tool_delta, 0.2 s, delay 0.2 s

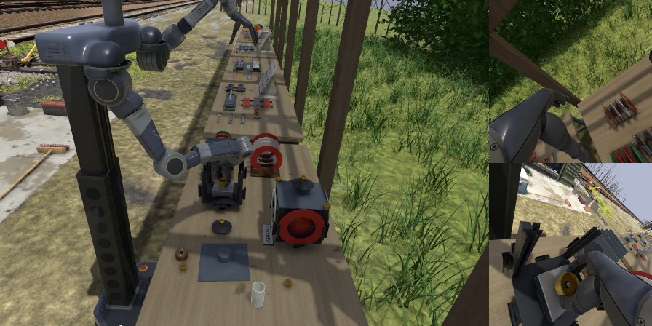R -58 736 1164, 0 100 1, -58 -1 81, 42, tips 15 18 124, 24 75 126, 7 75 125, -9 40 59, -21 40 53. L 4 224 1619, 0 100 0, -100 0 2, 96, tips 15 12 123, 21 -106 124, 4 -106 125, -13 -107 122, -28 -104 102. Base. Camera 841, 2 48 87, 100 -5 0

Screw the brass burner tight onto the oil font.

R501500501501500596485t501515497i499492499m500493498r499501498l500501498 L500501500500500500500 B500500500
